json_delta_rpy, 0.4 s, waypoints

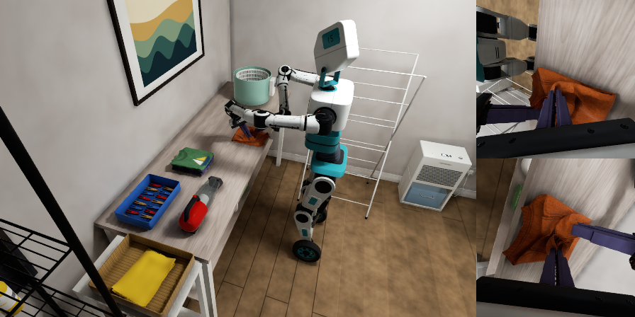R 469 -46 62, 70 -15 -70, 70 32 64, 3. L 503 24 57, -39 -25 -89, 83 33 -45, 5. Base. Camera 25 1518 1111, 27 -73 -62, -94 -35 0

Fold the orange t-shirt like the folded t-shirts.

{"right": {"position": {"x": 1.3, "y": -1.1, "z": 4.8}, "rotation": {"roll": 2.4, "pitch": 1.6, "yaw": 0.0}, "grip": 0.00}, "left": {"position": {"x": -0.1, "y": 1.1, "z": 4.8}, "rotation": {"roll": -0.1, "pitch": -1.7, "yaw": -1.1}, "grip": 0.00}, "base": {"forward": 0.1, "left": 0.0, "turn_left": 0.0}}
